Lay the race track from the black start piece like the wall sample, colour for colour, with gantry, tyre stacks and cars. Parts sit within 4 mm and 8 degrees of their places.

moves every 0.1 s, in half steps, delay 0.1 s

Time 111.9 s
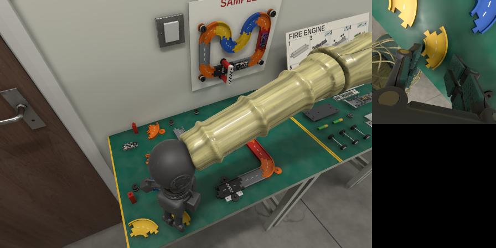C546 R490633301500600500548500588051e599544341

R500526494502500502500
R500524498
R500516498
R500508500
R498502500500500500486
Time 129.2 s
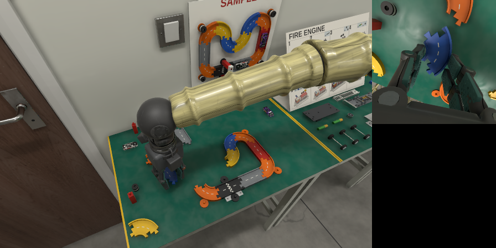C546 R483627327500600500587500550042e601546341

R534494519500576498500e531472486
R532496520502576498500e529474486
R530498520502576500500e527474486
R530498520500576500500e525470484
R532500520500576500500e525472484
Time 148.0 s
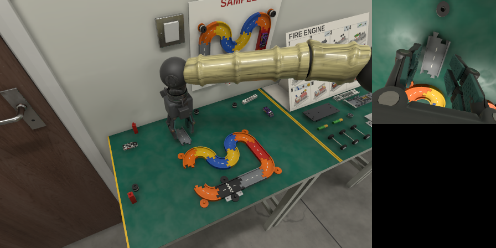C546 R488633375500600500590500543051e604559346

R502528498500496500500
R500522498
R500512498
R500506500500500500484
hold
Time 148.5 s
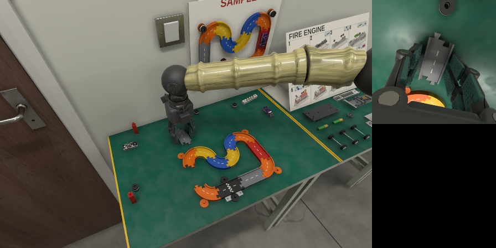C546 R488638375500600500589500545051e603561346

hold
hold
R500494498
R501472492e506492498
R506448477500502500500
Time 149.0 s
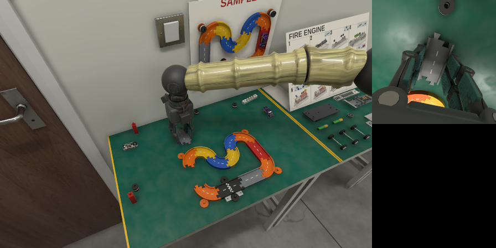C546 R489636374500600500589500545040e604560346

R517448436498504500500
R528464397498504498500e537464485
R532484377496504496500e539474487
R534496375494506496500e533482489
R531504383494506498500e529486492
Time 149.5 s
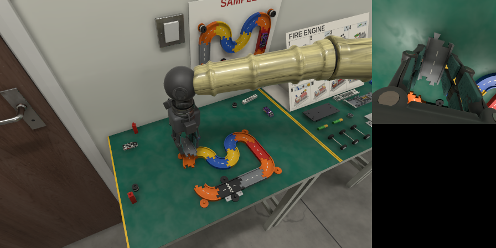C546 R495628348501600498591500541040e613552342

R526510402496504498500e520492494
R517526432496502498500
R509536465496502498500
R503526486
R500510496
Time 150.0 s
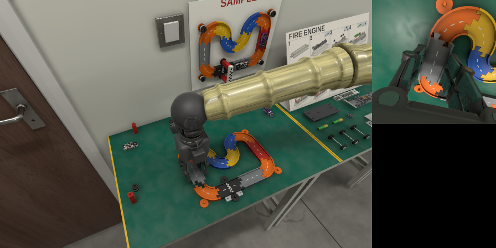C546 R499634333502600496592500539040e615552342

hold
hold
R502504498
hold
R500506498
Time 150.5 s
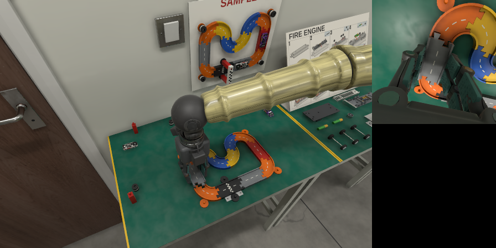C546 R499634333502600496592500539040e615552342

R500506500
R500506502
R498502502
R498502502
R498504500
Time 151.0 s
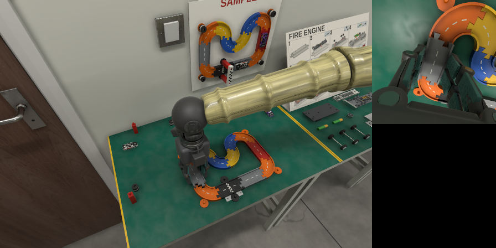C546 R499636333502600496592500539040e615553342

R500504500
R500504500
hold
hold
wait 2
R500500498500500498500
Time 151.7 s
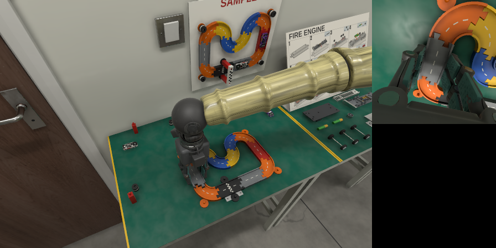C546 R499636333502600496592500539040e615553343

hold
R500502498
hold
R500502500
R500504500
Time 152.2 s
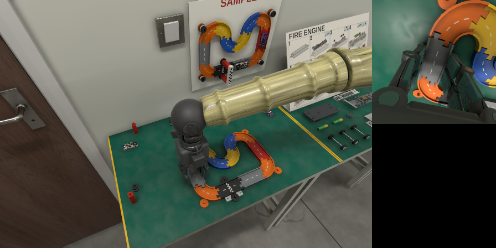C546 R499637333503600496592499539040e614553343

hold
hold
hold
R500502500504500502500
R500504498508500503500e506500500
hold
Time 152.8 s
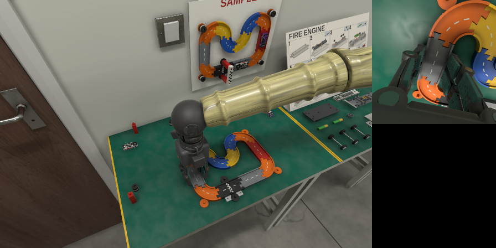C546 R499638333502600498592499539040e615553343

R500502498502500502510
R500502500500500500509
hold
R498500500
R498496500
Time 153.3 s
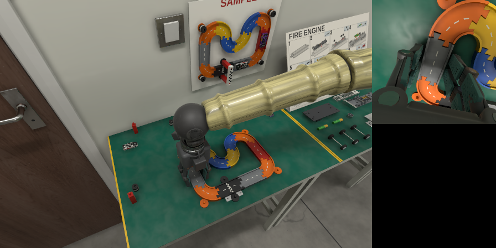C546 R499638333501600500592499539049e615553343

R500482500
R498464500
R490442497e497474490
R475428494500500500481e485468489
R439428487e447464492
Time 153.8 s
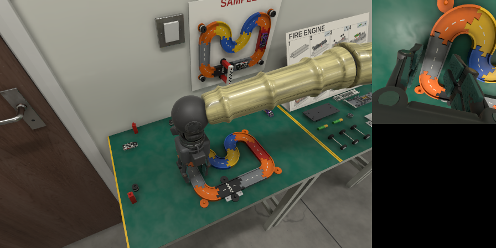C546 R498629332501600500592499539049e614547341

R402438478e407466495
R377464472e382480499
R369486470e371492498
R369498470502500502500e369500492
R375506472e377504488
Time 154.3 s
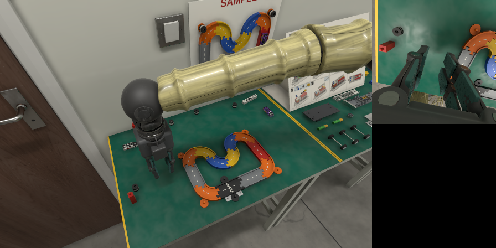C546 R470618326501600499592499539030e583543340

R412530479e413516493
R455558490500500502500e452528504
R486566497e479532510
R498556500e493526509
R500534498e500516506
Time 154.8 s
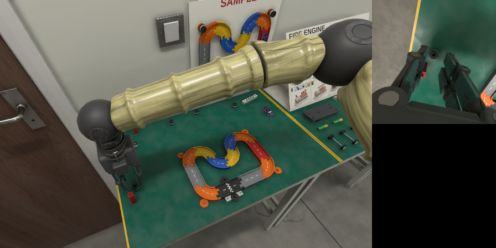C546 R453628323501600500592500539030e569548340

hold
hold
hold
R502512502
R504522502
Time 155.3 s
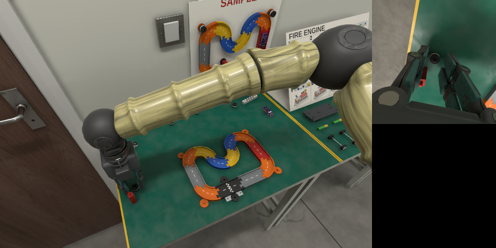C546 R453632323500600500592500539030e569549340

R502524500
R500518500
R500510500
R500504500500500500482
hold
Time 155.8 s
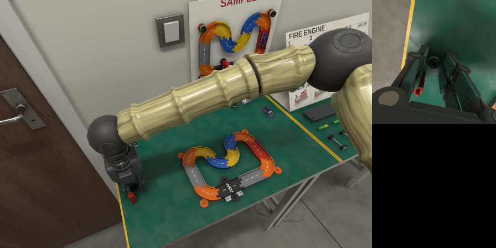C546 R454636323500600500592500539026e569551341

hold
hold
R500494500
R500470500e506490498
R502440500e511476493
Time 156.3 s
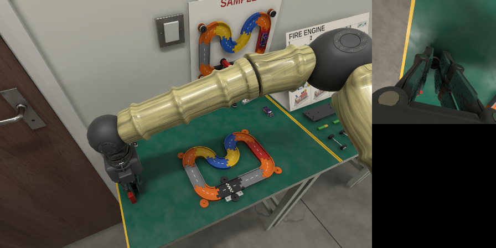C546 R454634323500600500592500539014e569550341

R512408497e523458488
R531398491e541450487
R573428484e576458494
R613468477e608474501
R632494471e623484502
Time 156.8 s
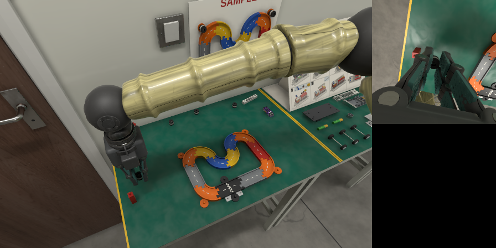C546 R468615320500600501592500539014e586540338

R634502469e624492500
R634514469e624500496
R626530472e614512495
R601554478e586524499
R567570485e553532506
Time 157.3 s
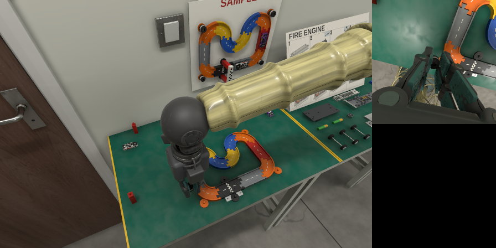C546 R501621312499600501592501539014e616541337

R537570489e521532510
R516556495e503526512
R504532498
R500512500
hold
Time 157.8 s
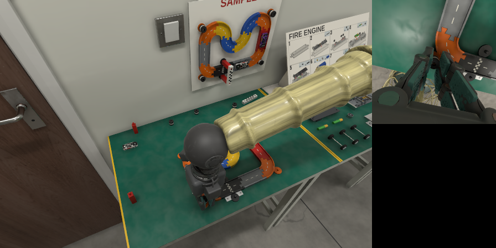C546 R506633311500600500592500539014e619546339

hold
R500502498
R500506498
R500510498
R500510500
hold
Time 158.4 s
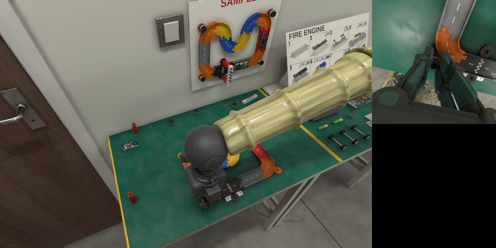C546 R506634311500600500592500539014e618547340

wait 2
R500502500
R500506500
hold
R498502498500500500511
hold
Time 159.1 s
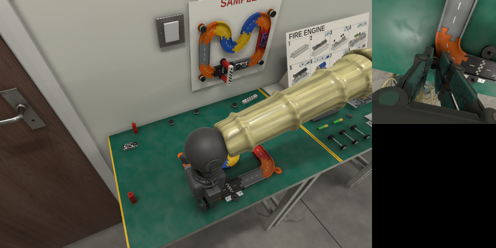C546 R506635311500600500592500539014e618547340

R500500500
hold
R500496500
R500482500
R496468502500502500500
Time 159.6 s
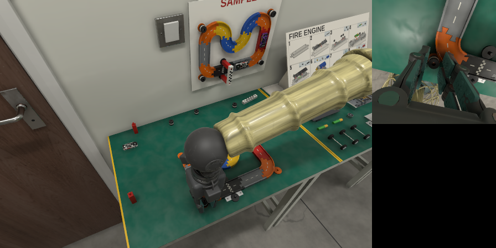C546 R506635311500600500592500539025e618546339

R479460516500512500500e490484495
R457462534500524500507e472484498
R430478556500542498500e444486502
R409494571500556500500e422490504
R402500578500566500500e412490503
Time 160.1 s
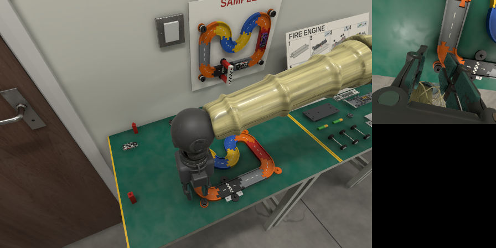C546 R495627320500600500599500516032e608542339

R404500576502568500500e414492501
R408500574502570500500e414494499
R409502571502570502500e415496497
R409502571502570502500e413498493
R409502571502570500500e411502491
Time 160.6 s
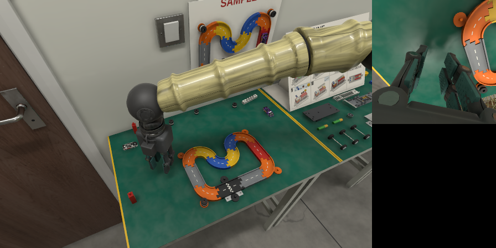C546 R470627340500600499589499454032e584541339

R406500576504568500500e405506488
R406502576504564500500e403512486
R415504567502556502500e411518487
R428508558502544502500e423522488
R449520540502530502500e443524492
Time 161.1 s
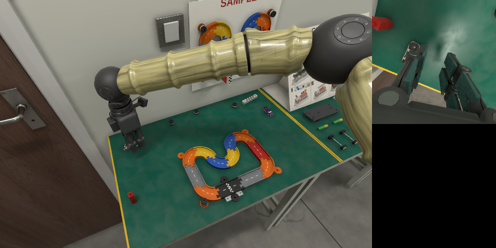C546 R447627359501600499550499413032e560546336

R470530524502518502500e466522497
R489524511502508502500e488512501
Re496502500
R500498500502500500500
hold
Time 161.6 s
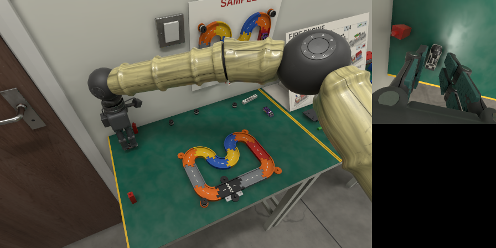C546 R441632364500600500539500408032e555548336

R500502500
R498512500500506500500
R498522500502510500500
R498526500
R500520500500502500500
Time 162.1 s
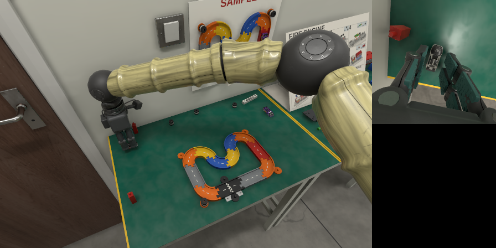C546 R441635364500600501535501406032e554549336

R500512500
R500506500500500500483e502508504
hold
hold
hold
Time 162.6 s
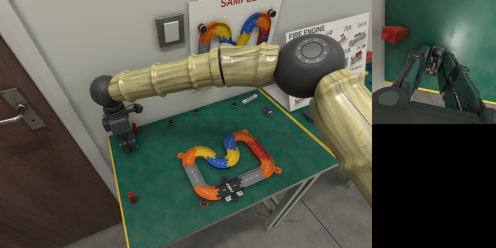C546 R441637364500600501535500406021e554551336

R502496498500502500500
R508472497500510500500
R518448495500524500500
R551444484500544500500e552444494
R582458473500562500500e578434494
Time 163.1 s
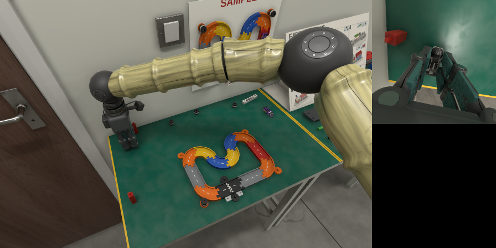C546 R444630363500600501523501403021e559543335

R596476470498570500500e586434491
R596490470498572500500e579438486
R590498471498574498500e571442480
R586500471498574498500e562444477
R582500473498574498500e556444473
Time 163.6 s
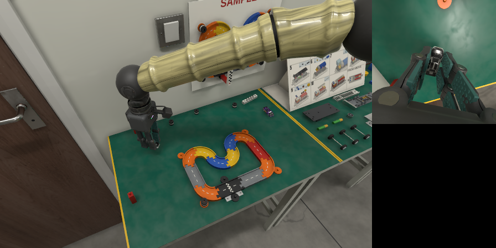C546 R468626355500600500459500409021e580526330

R578500476500572498500e552444470
R578498476500572498500e547446466
R578498474500574498500e545444460
R576498474500574500500e541446457
R574500476500572500500e537446455
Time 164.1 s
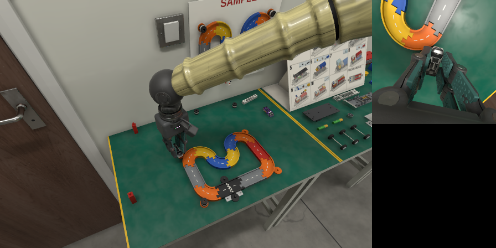C546 R489626348500600500411500455021e593511320

R576498476500572498500e534446453
R576498476498572498500
R578498476500574498500
R578498476500574498500e525448442
R580498474500572500500e527452440
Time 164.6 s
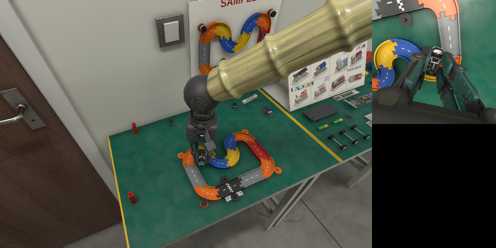C546 R509626341500600500402500522021e601496306

R584500473500572500500e525452438
R590498471500572498500e523452432
R592498469500570498500e521454430
R592508469500566498500e517460434
R584518473500558498500e508470449
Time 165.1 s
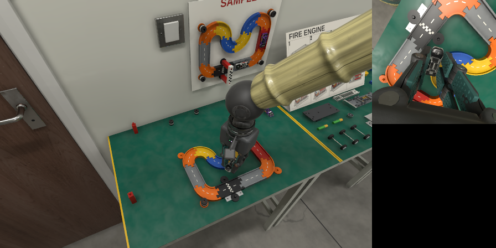C546 R533626333499600500437499578021e608484288

R557532481500542498500
R529538490500526498500
R508528497500512498500
R500510500
hold
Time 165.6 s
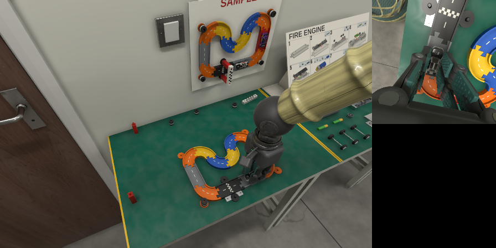C546 R543634330500600500461500592021e603482285

hold
R500506500500500500500
R502510498
R502512498
R500508500
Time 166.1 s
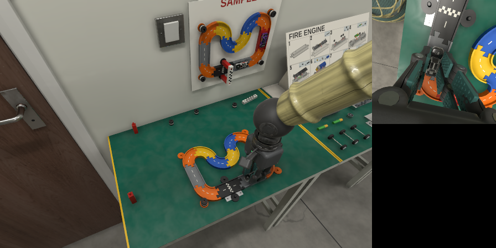C546 R544635330500600500461500592021e603483286

R498504500
R498500500500500500510
R500498500500502500509
hold
R500500500500500500500
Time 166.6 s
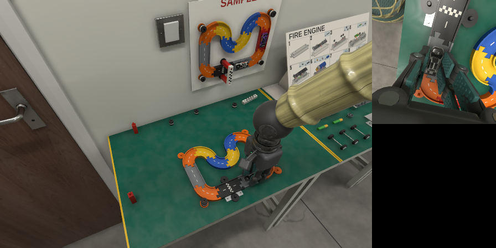C546 R544636330500600500462500592030e602483286

R498498500
R498482500
R498466502500496500500e533494487
R491460513496474506500
R484464527493450511500
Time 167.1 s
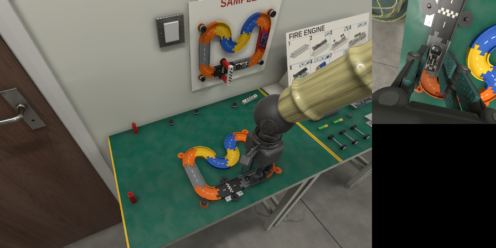C546 R543630331499600499454500589030e610483286

R479478540491438513500
R473490542489434513500e585576582
R473498542487432511500e569586589
R477502542485432509500e547586583
R477502538485432507500e526582576
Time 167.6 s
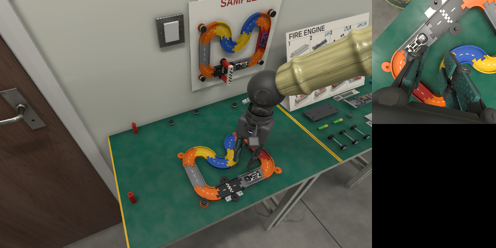C546 R537626342493599485412501547030e630502306

R477500536485432507500e510574569
R479500536484432505500e491568565
R481502534484432501500e475560560
R480502532484432499500e460554555
R480500532484432497500e450546548
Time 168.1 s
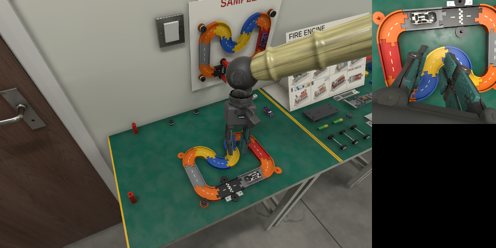C546 R532626352505595469401500485030e627520322

R483500533484432495500e439540543
R483500533485432493500e433534537
R482500531487430491500e428528532
R482500531487430489500e426522524
R484500531489432487500e425518518
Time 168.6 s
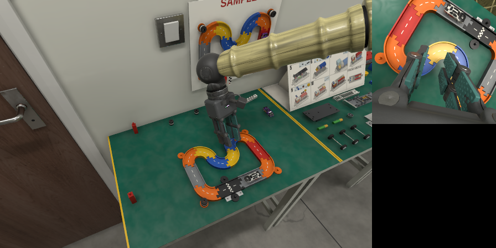C546 R528626361532589468430499429030e609529332

R483500533491432487500e429514514
R483500533493432487500e432508507
R485500533495432484500e436502503
R485500533499432484500e444498498
R483498533501430484500e451492494
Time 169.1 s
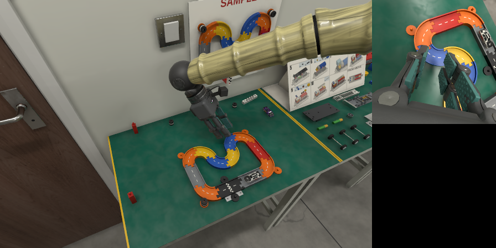C546 R524626370557581490484499401030e592531334

R483498533503430484500e457488491
R483498533505432484500e467484489
R483500535507430483500e475482486
R481500536507430485500e485480485
R481498538509430487500e497476484
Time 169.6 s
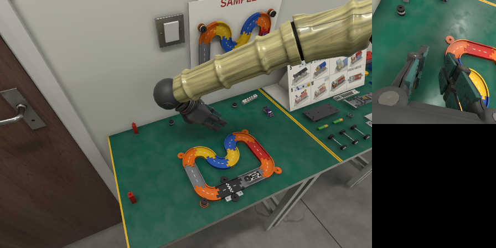C546 R519626379562571532546499411030e584528332

R481498538511430489500e507474485
R479498538513430489500e515476487
R477498538513430491500e525476488
R477500540513430493500e537480489
R477500540516428497500e550484492
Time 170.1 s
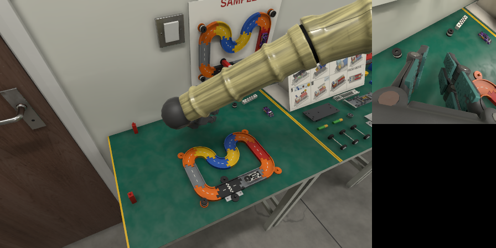C546 R513626390536560572590499456030e588522329

R475500540516430499500e558492495
R473498540516430499500e568500501
R471502542516430501500e579514508
R469504543514430505500e587528515
R475518534512438505500e584546521
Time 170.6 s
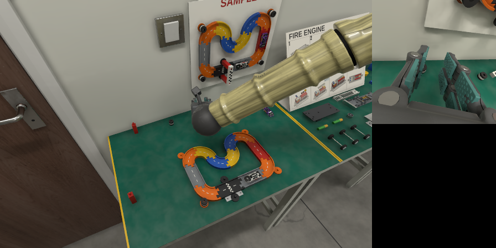C546 R505626402485547587599499517030e605524330

R482526526510450505500
R493522511506472504500
hold
hold
R500500498498498502500
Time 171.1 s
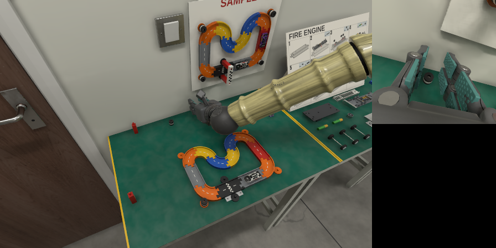C546 R503629406465542584592499539030e614531333

hold
hold
hold
hold
hold
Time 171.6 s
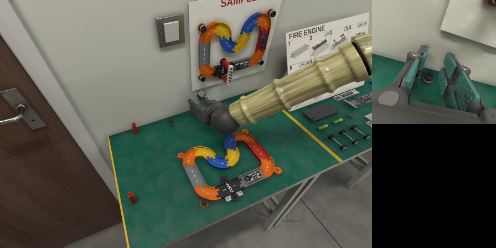C546 R503629406464542583592500539030e615532333

R498498498
hold
hold
hold
R500512500
R500522500
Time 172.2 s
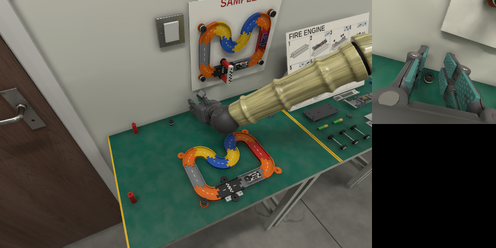C546 R503629406464542583592500539030e615532333

R502526500
R502518500
R500510498
hold
R498502500
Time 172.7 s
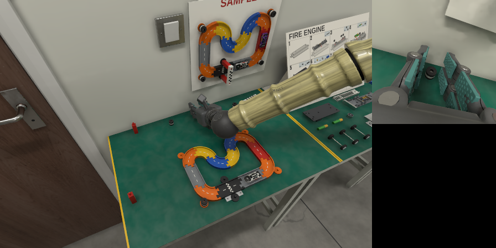C546 R503634405464542583592500539030e614535335

R500500500500500498484
hold
hold
hold
R500500498
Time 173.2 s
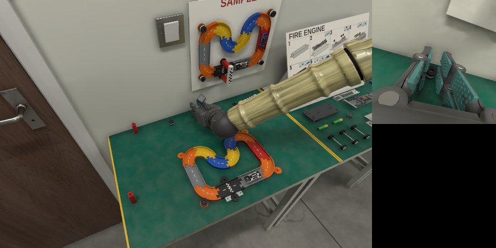C546 R503634406465543583592499539018e614534335

R503500490
R508498479
R514498469
R515500465
R517500461e522500496
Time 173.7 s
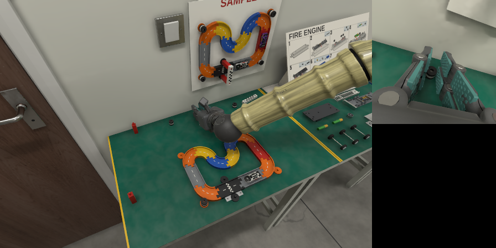C546 R506634400465543583592499539018e616533333

R517500461e522500496
R512500475e512498497
Re502498498
hold
hold
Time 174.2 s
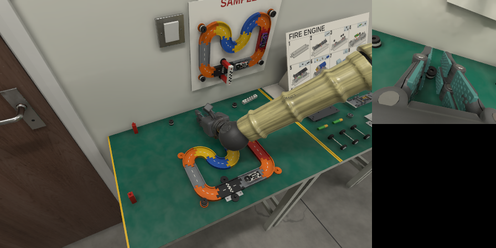C546 R508634394465543583592499539018e619533333

R498498498500500500512
hold
hold
R500500500
R500496500
R500478500
